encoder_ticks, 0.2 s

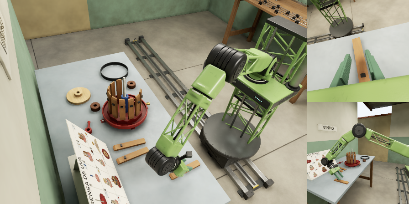R joints -14 61 75 13 88 12, 837 245 842, -71 5 -70, 7 100 0, 39. Torso joints 638. Base. Camera 1349 596 1819, -44 -57 -70, -83 56 7
1891,2742,2905,2193,3047,2186,39,638,0,0,2048

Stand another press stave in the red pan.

1891,2743,2907,2193,3041,2186,39,638,0,0,2048
